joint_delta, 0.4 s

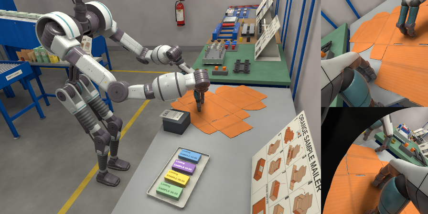R joints 69 8 -26 57 61 -92 -78, 818 -31 823, 1 0 -100, -15 99 0, 68, tips 21 13 153, 30 101 154, 5 101 154. L joints 47 35 -33 109 24 -87 43, 684 200 826, -14 -2 -99, -98 -11 14, 67, tips 21 -14 153, 30 -99 154, 6 -103 154. Torso joints 491. Base. Camera 1089 -1250 1565, -34 79 -51, 93 34 -10

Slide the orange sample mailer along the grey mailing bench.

R499499501497502500495499t501502500i500500500m500501500 L502498498496502491499499t500499500i500501500m500502500 B500500500
